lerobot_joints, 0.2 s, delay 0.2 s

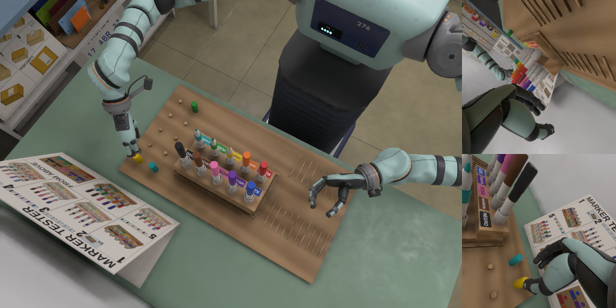R joints 60 66 -33 81 109 -77 4, 618 -318 116, 0 0 -100, 78 62 0, 30, tips 13 18 105, 18 60 105, 3 61 106. L joints 41 76 -53 133 -30 -35 23, 519 168 148, 100 0 1, 0 100 7, 26, tips 13 -20 105, 18 -59 105, 4 -59 106. Torso joints 187. Base. Camera 747 77 922, -28 -20 -94, -54 84 -2
{"right_j1.pos": 59.9, "right_j2.pos": 65.8, "right_j3.pos": -33.4, "right_j4.pos": 81.0, "right_j5.pos": 108.6, "right_j6.pos": -77.2, "right_j7.pos": 4.1, "right_grip.pos": 37, "right_thumb_x.pos": 12.7, "right_thumb_y.pos": 18.3, "right_thumb_z.pos": 104.9, "right_index_x.pos": 17.5, "right_index_y.pos": 60.2, "right_index_z.pos": 105.4, "right_middle_x.pos": 3.2, "right_middle_y.pos": 61.0, "right_middle_z.pos": 105.6, "left_j1.pos": 41.4, "left_j2.pos": 75.6, "left_j3.pos": -53.4, "left_j4.pos": 132.5, "left_j5.pos": -30.4, "left_j6.pos": -34.8, "left_j7.pos": 22.5, "left_grip.pos": 33, "left_thumb_x.pos": 12.8, "left_thumb_y.pos": -19.7, "left_thumb_z.pos": 104.8, "left_index_x.pos": 17.7, "left_index_y.pos": -58.7, "left_index_z.pos": 105.3, "left_middle_x.pos": 3.7, "left_middle_y.pos": -58.8, "left_middle_z.pos": 105.8, "t1.pos": 186.7, "forward.pos": 0.0, "left.pos": 0.0, "turn_left.pos": 0.0}

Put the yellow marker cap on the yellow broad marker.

{"right_j1.pos": 59.5, "right_j2.pos": 60.7, "right_j3.pos": -34.0, "right_j4.pos": 73.0, "right_j5.pos": 104.9, "right_j6.pos": -74.0, "right_j7.pos": -1.6, "right_grip.pos": 37, "right_thumb_x.pos": 12.6, "right_thumb_y.pos": 18.4, "right_thumb_z.pos": 104.9, "right_index_x.pos": 17.5, "right_index_y.pos": 60.2, "right_index_z.pos": 105.4, "right_middle_x.pos": 3.2, "right_middle_y.pos": 61.1, "right_middle_z.pos": 105.6, "left_j1.pos": 41.3, "left_j2.pos": 75.6, "left_j3.pos": -53.3, "left_j4.pos": 132.6, "left_j5.pos": -30.5, "left_j6.pos": -34.8, "left_j7.pos": 22.5, "left_grip.pos": 33, "left_thumb_x.pos": 12.9, "left_thumb_y.pos": -19.7, "left_thumb_z.pos": 104.9, "left_index_x.pos": 17.7, "left_index_y.pos": -59.1, "left_index_z.pos": 105.3, "left_middle_x.pos": 3.7, "left_middle_y.pos": -58.8, "left_middle_z.pos": 105.7, "t1.pos": 186.8, "forward.pos": 0.0, "left.pos": 0.0, "turn_left.pos": 0.0}
